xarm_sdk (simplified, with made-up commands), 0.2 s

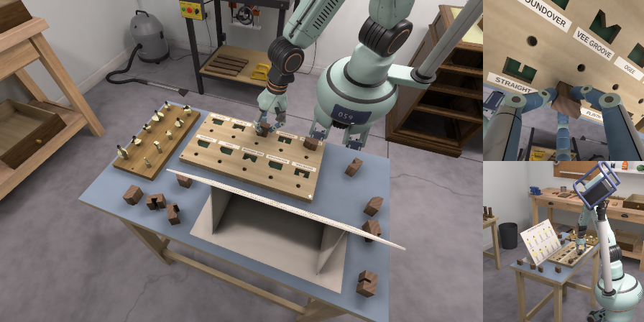R 335 -287 39, 8 -12 -99, -2 -99 12, 26, tips 0 -20 146, 19 9 146, -19 10 147. Base. Camera 912 -146 612, -57 -23 -79, -36 93 -1
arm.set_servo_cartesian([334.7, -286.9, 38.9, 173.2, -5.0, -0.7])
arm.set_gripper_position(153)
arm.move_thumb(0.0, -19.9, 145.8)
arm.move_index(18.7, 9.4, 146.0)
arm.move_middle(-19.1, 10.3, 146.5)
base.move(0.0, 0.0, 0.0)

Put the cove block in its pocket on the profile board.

arm.set_servo_cartesian([333.6, -285.1, 37.9, 173.4, -4.3, -0.7])
arm.set_gripper_position(65)
arm.move_thumb(0.0, -17.9, 145.1)
arm.move_index(11.6, 8.1, 143.9)
arm.move_middle(-11.4, 7.8, 143.9)
base.move(0.0, -0.1, 0.0)
